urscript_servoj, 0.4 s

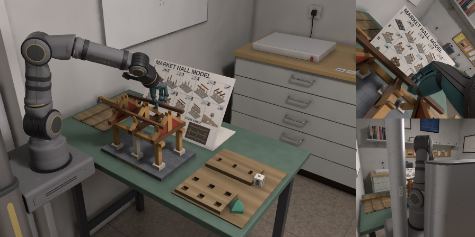R joints -22 -1 -65 110 34 48 -61, 412 -216 212, 0 2 -100, 100 -1 0, 7, tips 12 29 104, 17 49 106, 4 50 104. Torso joints 507. Base. Camera -490 -1026 803, 69 55 -48, 62 -78 0
servoj([-0.3773, -0.0093, -1.1284, 1.9114, 0.5934, 0.8317, -1.0562])
rq_move(232)
set_thumb([0.012, 0.029, 0.104])
set_index([0.017, 0.049, 0.106])
set_middle([0.004, 0.050, 0.104])
set_torso([0.507])
set_base([0.000, 0.000, 0.0000])

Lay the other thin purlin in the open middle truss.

servoj([-0.3788, -0.0110, -1.1267, 1.9198, 0.5982, 0.8216, -1.0553])
rq_move(255)
set_thumb([0.014, 0.042, 0.100])
set_index([0.017, 0.040, 0.103])
set_middle([0.003, 0.046, 0.103])
